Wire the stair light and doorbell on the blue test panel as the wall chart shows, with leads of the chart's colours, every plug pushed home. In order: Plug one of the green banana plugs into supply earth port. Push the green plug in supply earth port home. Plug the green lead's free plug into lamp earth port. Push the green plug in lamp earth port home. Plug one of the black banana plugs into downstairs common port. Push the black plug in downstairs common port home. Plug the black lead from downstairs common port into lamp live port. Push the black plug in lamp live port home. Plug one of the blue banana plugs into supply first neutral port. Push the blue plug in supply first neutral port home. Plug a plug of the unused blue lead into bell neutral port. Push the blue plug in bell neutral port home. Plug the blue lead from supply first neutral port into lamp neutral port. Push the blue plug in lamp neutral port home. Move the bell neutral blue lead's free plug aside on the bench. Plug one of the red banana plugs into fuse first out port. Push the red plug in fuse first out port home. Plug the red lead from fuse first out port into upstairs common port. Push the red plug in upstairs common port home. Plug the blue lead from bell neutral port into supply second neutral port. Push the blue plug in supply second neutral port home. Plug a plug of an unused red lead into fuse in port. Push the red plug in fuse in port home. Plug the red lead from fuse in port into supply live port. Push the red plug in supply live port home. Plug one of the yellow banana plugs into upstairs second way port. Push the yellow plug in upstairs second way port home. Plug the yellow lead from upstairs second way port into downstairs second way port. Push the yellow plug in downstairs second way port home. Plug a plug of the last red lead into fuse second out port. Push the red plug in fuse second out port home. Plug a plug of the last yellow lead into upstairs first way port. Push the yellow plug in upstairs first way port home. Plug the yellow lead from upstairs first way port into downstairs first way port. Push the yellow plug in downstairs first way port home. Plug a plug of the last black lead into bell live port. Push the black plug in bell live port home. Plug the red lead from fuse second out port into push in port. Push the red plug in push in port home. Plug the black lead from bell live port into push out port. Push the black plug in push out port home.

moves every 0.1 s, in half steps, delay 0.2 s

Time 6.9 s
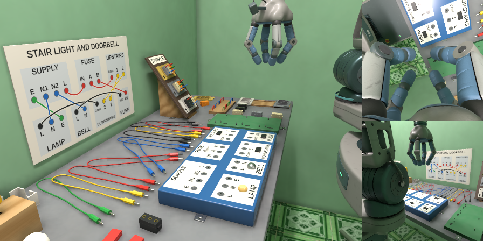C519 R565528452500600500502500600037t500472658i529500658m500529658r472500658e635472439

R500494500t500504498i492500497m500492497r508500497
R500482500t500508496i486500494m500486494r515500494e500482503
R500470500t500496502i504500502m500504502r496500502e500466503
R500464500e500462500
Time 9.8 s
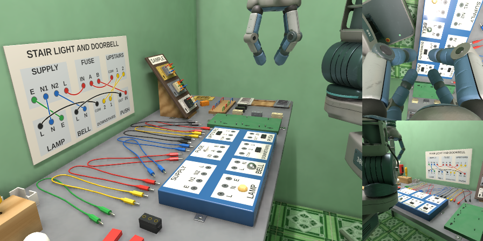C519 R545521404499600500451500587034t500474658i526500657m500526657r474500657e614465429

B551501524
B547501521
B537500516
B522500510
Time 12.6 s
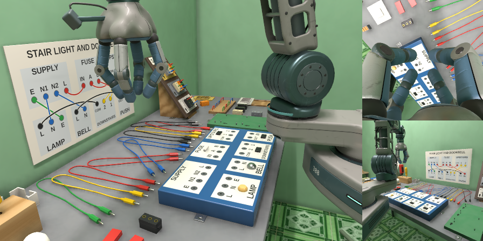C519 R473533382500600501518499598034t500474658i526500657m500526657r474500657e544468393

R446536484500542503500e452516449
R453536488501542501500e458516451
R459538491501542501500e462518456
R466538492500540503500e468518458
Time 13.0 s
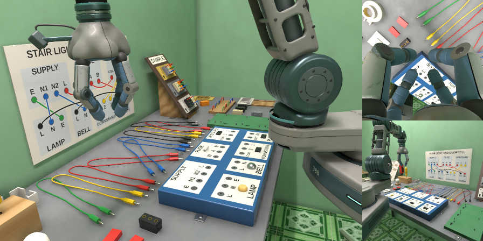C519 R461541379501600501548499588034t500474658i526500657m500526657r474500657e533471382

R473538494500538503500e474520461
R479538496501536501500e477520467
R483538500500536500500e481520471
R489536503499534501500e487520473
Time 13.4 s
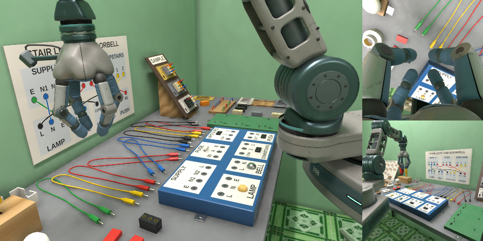C519 R455550377501600501573499568034t500474658i526500657m500526657r474500657e526475374

R494534503500530503500e492518479
R499532504501528501500e495518482
R499530507500526500500e495518485
R502526507500522500500e498516487
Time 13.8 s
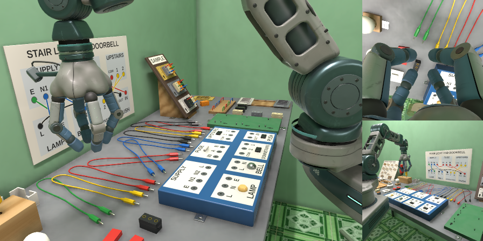C519 R453556378500600500585500552034t500474658i526500657m500526657r474500657e524480370

R503522506500520500500e500516489
R504520504500516500500e501512493
R504514504500512500500e503508494
R504510504500510500500e501506496
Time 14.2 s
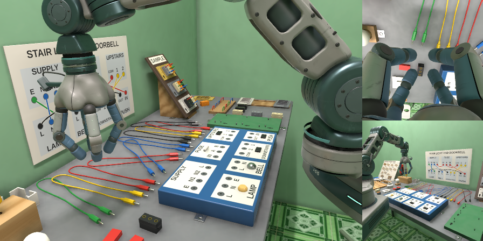C519 R454561379500600500592500539034t500474658i526500657m500526657r474500657e524483368

R502506504
hold
R500502500
hold
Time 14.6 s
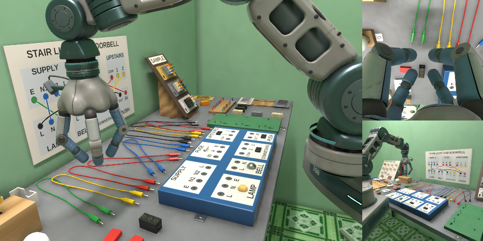C519 R454563380500600500594500535034t500474658i526500657m500526657r474500657e524484367

hold
R503520497500506500500
R504542496500512500500
R506556494500516500500
R507560496500520500500
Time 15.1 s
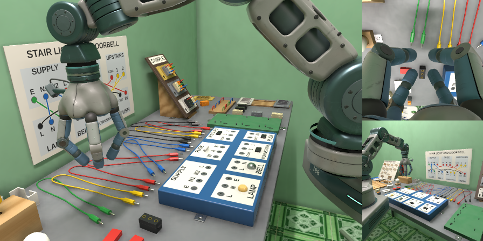C519 R455567379500600500595500531034t500474658i526500657m500526657r474500657e523485367

R507560496501524501500
R507558496501524501500
R506548494500518500500
R503536497500514500500
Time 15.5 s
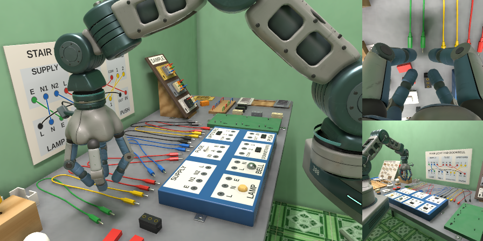C519 R457581378500600500599500513034t500474658i526500657m500526657r474500657e522488366

R501520499
hold
hold
hold
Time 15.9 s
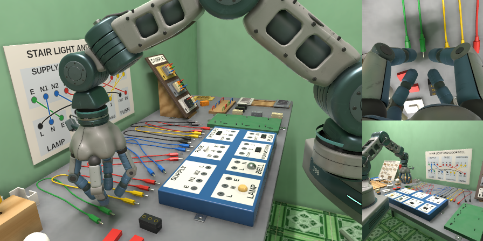C519 R457585378500600500600500509034t500474658i526500657m500526657r474500657e521489366

Rt500505500i496500500m500496500r504500500
hold
Rt500505500i496500500m500496500r504500500
Rt500501500
Rt500504498i495500498m500495498r505500498
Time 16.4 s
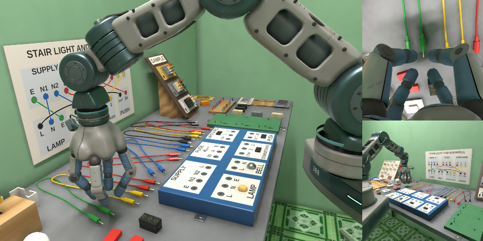C519 R457585378500600500600500509027t500478658i523500657m500523657r477500657e521489366

Rt500502500i497500500m500497500r502500500
Rt500503499i497500499m500497499r503500499
Rt500504498i494500497m500494497r506500497
Rt500499501i502500501m500502501r499500501
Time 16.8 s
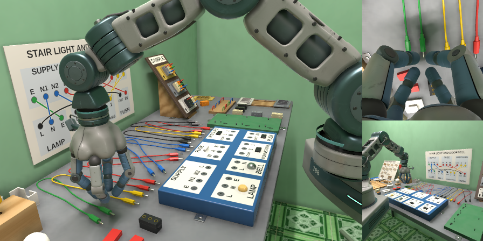C519 R457585378500600500600500509019t500481657i519500657m500519657r480500657e521489366

Rt500501500i498500500m500498500r502500500
Rt500503499i495500498m500495498r505500498
Rt500499500i501500501m500501501r498500501
hold
Rt500494502i507500503m500507503r493500503
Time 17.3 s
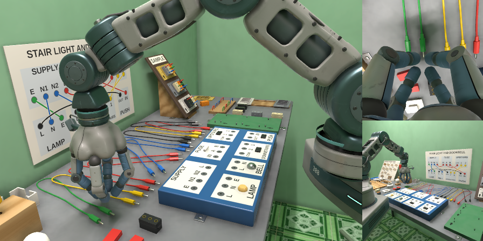C519 R457585378500600500600500509013t500484656i516500655m500516655r485500655e521489366

Ri505500501m500505501
Rt500499500i499500500m500499500r501500500
Rt500501500i499500500m500499500r501500500
hold
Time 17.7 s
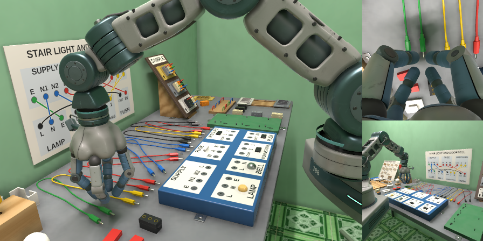C519 R457585378500600500600500509021t500479657i520500657m500520657r480500657e521489366

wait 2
R496512504496496496500
R490524507491492492500
R487530510488486486500
R489530509487484482500
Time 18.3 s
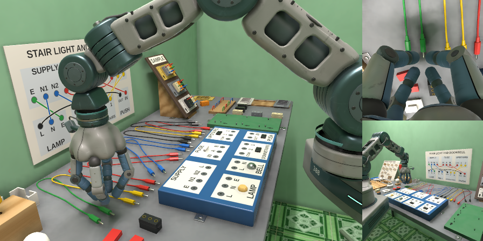C519 R456588379504600496599496513021t500480657i520500657m500520657r480500658e518492368

R493530507488484483500
R494530506491488489500
R499522501494494494500
R500514500
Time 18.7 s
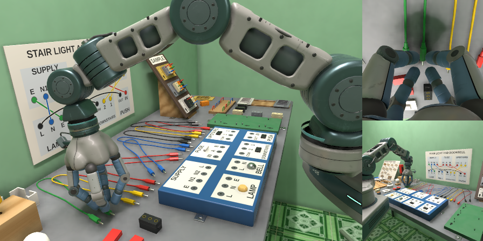C519 R454594380516598490596487524021t500480657i520500657m500520657r480500658e509500375

hold
hold
hold
R500500500t500505500i495500500m500495500r505500500
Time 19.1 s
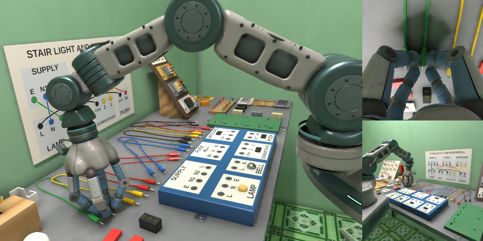C519 R454596380516598490596487524021t500480657i520500657m500520657r480500658e508501376

hold
Rt500505500i495500500m500495500r505500500
Rt500505500i495500500m500495500r505500500
Rt500505500i495500500m500495500r505500500
Rt500505500i495500500m500495500r505500500
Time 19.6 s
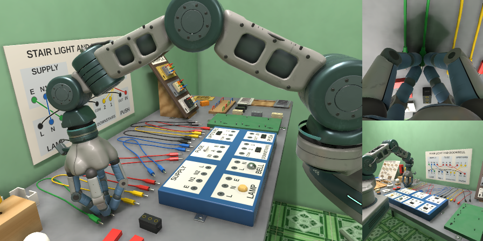C519 R454596380516598490596487524008t500486658i514500658m500514658r486500658e508501376

Rt500506500i494500500m500495500r505500500
Rt500507499i493500499m500494499r506500499
Rt500504498i496500498m500497499r503500498
Rt500508495i489500493m500491494r510500494
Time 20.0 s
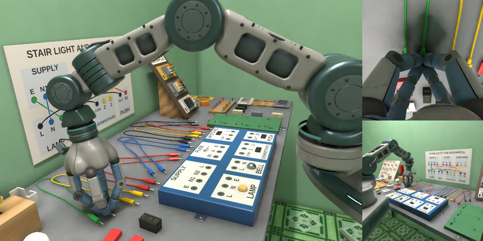C519 R454595380516598490596487524004t500488660i513500660m500511659r489500659e509501376

Rt500512492i482500489m500484490r516500490
Rt500515491i478500487m500481488r520500488
hold
hold
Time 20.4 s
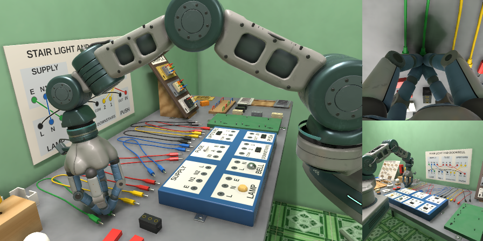C519 R454595380516598490596487524002t500488658i513500659m500509657r490500657e508501376

R500490500t500520488i471500481m500475483r526500483
R500476500t500522486i468500478m500473481r528500480
R501454499503500503500r528500480
R503436500506498508500r528500480
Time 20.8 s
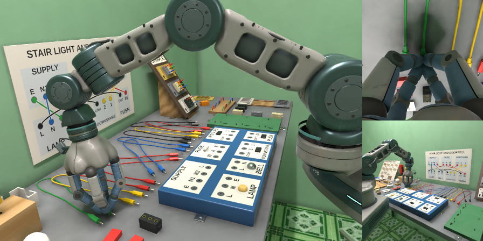C519 R454593380516598490596487524001t500488658i513500659m500509657r491500657e509500376

R504416496507498513500
R506404497510498515500
R506398497512498517500e560448460
R506398497512498520500
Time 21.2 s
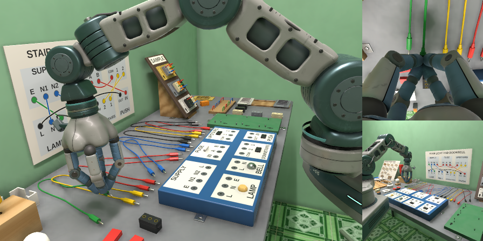C519 R455577380507600495597494524001t500488658i513500659m500509657r491500657e518489371

R506398494512498520500
R507398496512496517500
R511398497512496517500
R514400497510498518500
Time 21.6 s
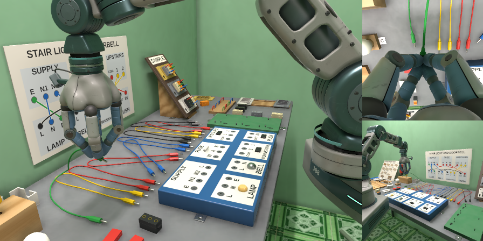C519 R456552379492600504596507527001t500488658i513500659m500509657r491500657e530479364

R527404501510498518500
R540412505512498517500
R564436508513498518500
R587460514512498520500
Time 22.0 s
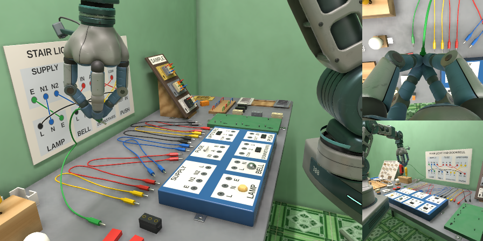C519 R461535379479597511594517529001t500488658i513500659m500509657r491500657e545471359

R599480518510498518500
R601494519510496518500
R597518518510496518500
R591538515510498518500
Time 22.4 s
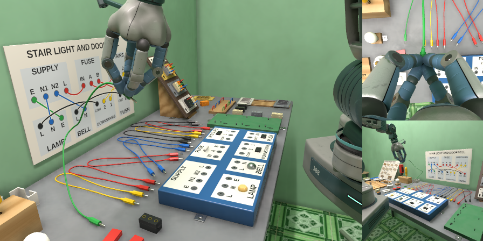C519 R482529383463591518590530533001t500488658i513500659m500509657r491500657e572465352

R577560512510498518500
R558578509510498518500
R544590503509498517500
R534596502509498517500
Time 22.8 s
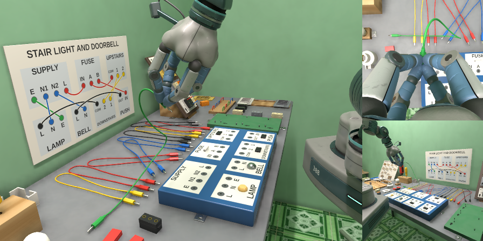C519 R496540386452584523585538537001t500488658i513500659m500509657r491500657e592466345

R527598501510498518500
R523598499510498518500
R523594499509498520500
R523590499509498520500
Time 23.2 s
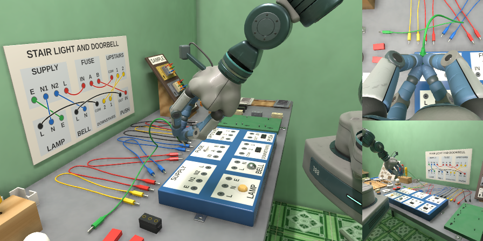C519 R502563386439574528578548542001t500488658i513500659m500509657r491500657e591465344

R514578500507498515500
R507566498506498511500
R503546500e461526524
R503530500e479520513
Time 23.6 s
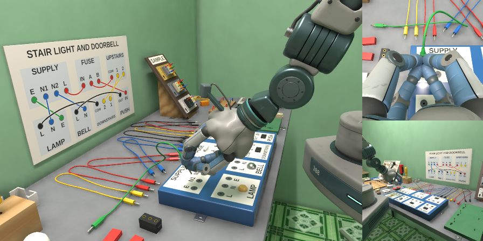C519 R505578386431566531572553545001t500488658i513500659m500509657r491500657e579469353

R501514501e492510506
hold
hold
hold
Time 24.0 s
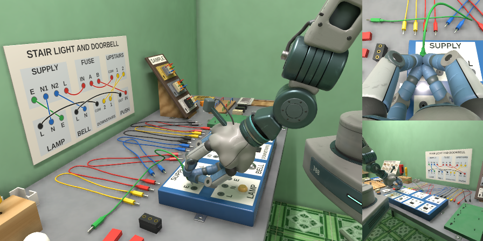C519 R505581386431566531571553545001t500488658i513500659m500509657r491500657e576472355

R500508503t500521487i469500479m500474482r527500481
R502514504t500519489i472500482m500477485r524500484
R502514504t500518489i473500483m500478486r522500485e496512507
R501510501t500517490i475500484m500480487r521500486e503510503
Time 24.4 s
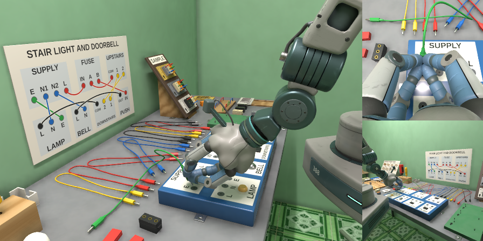C519 R505582387431566531572553545001t500488658i513500659m500509657r491500657e575472355

R501506499i476500485r520500487e503508500
R501508499t500516491i476500486m500481488r520500488e503506500
R501508499i477500486m500482488r519500488e503506500
R503506500m500482489e499506501
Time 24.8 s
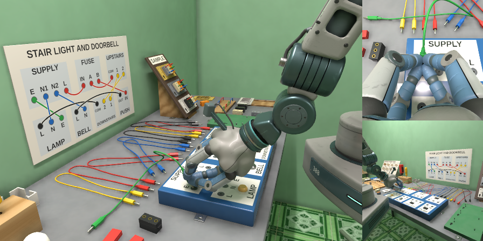C519 R505583387431566531571554545002t500488658i513500659m500509657r491500657e576474356

R506500497e508500497
R510498496t500515492i478500487r518500489
R514496494m500483490
R514498494
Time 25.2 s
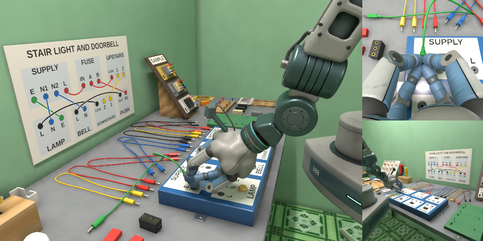C519 R507584386431566531571554545002t500488658i513500659m500509657r490500657e577474355

R514500494e515500495
R514502494e514502497
R510502496e507502498
Re501500499
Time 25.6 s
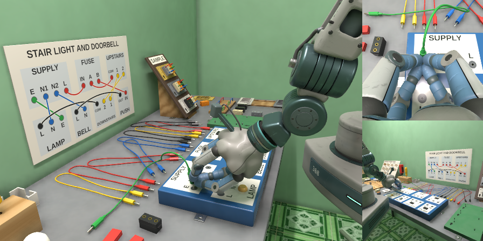C519 R509583385431566531571554545002t500488658i513500659m500509657r490500657e580474354

hold
hold
hold
hold
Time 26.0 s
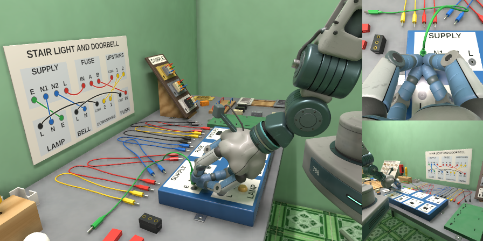C519 R509583384431566531571554545002t500488658i513500659m500509657r490500657e580474354

hold
R500502500
R501504499t500523485i466500476m500471479r530500478
R501506499t500533474i453500457m500458461r543500460
R501508499t500537471i449500451m500455455r547500454
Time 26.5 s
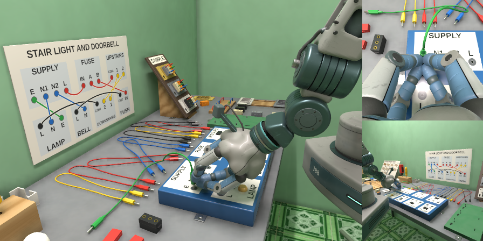C519 R509583384431566531571554545001t500488658i513500659m500509657r491500657e580474354

R500510500t500536471i449500450m500455455r546500454
R501508501t500535472i449500450m500456456
Rt500526481i458500465m500466470r536500469
Rt500508494i481500487m500489491r513500490
